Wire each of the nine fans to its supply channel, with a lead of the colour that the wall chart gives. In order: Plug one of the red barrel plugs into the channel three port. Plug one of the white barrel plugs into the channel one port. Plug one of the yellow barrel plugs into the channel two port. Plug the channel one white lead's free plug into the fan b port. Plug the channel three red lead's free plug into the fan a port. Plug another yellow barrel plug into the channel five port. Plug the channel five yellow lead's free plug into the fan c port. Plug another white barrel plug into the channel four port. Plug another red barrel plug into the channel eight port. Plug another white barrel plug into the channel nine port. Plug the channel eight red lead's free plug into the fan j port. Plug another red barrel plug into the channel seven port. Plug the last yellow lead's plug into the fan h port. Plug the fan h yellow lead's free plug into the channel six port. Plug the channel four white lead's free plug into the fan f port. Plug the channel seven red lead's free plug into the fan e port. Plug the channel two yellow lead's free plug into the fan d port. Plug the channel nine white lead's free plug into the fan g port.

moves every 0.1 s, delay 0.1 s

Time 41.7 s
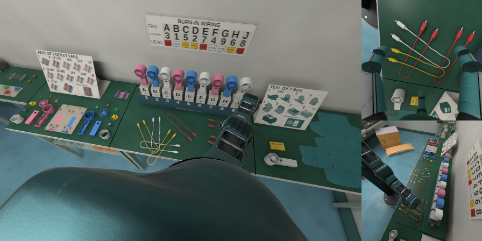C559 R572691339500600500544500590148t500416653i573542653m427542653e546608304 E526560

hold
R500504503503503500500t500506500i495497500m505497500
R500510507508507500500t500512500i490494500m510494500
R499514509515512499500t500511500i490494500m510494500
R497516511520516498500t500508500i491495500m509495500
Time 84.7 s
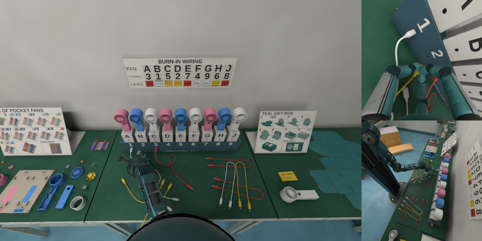C545 R445686363496553585585457530001t500488651i500500645m488507651e492648261 E500546

hold
hold
R500500508501499500500
R500500516
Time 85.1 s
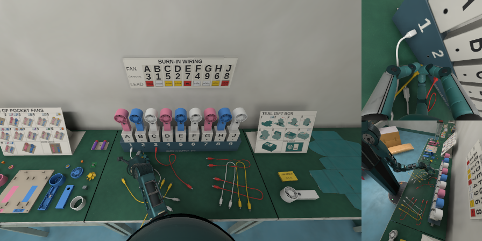C545 R445686363496553585585457531001t500488651i500500645m488507651e492648261 E500546

R500500518501499500500
R500500514
R501500510
R500500507
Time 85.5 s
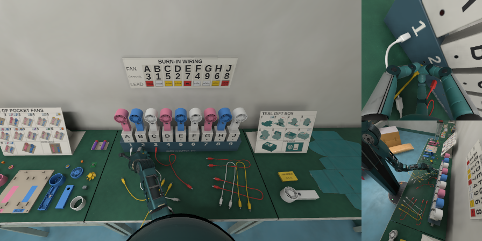C545 R445686370495552586585457531001t500488651i500500645m488507651e490646266 E500546

R500501505
R500502504
R500502506t500523486i485491487m527484479
R500500508t500525484i482490484m530482475
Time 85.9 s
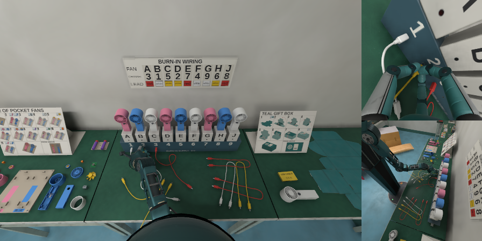C545 R445687372495552585585457531001t500488651i500500645m488507651e490646268 E500546

R500500510t500528481i479488481m533481471
R500501511i480488481
R500501512
R500501514i480489482
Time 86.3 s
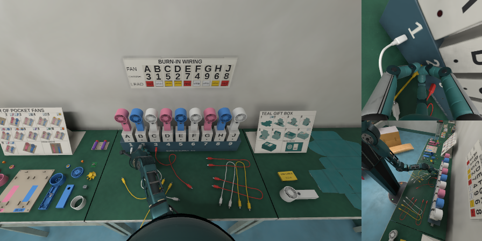C545 R444687374495552585585457531001t500488651i499500644m488507651e489645271 E500546

R501502513
hold
R501503505
R501502501
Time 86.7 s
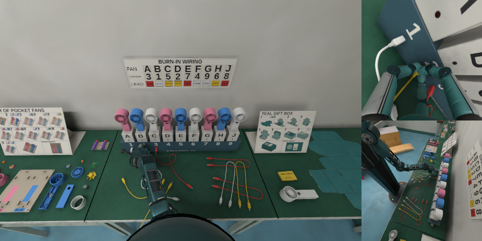C545 R445686376495552585585457531001t500488651i499499644m488507650e489645272 E500546

R501502499
R501502497
R501502497
Ri480488480m533481472
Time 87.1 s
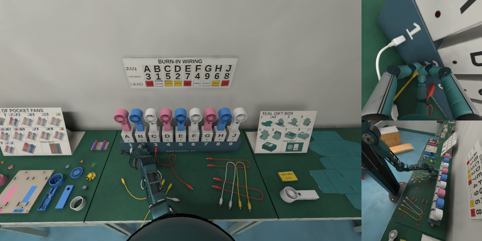C545 R445686373495551586585457531001t500488651i499500645m488507650e489645269 E500546

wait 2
R501502499t500515492i489494491m518489488
Rt500499500i499500500m501500500
R501502500i501500500m499500500
R501502499t500499500i502501500m499501500
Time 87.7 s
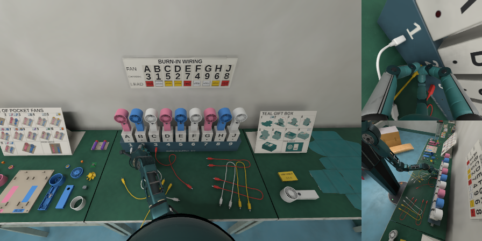C545 R445686374495551586585457531002t500487652i499500645m488507651e489645270 E500546

R501500497t500499499i503501500m499501499
R501496493t500498499i503502500m498501499
R501489487t500493500i512507504m494504500
R501484484t500492501i514508506m494503502
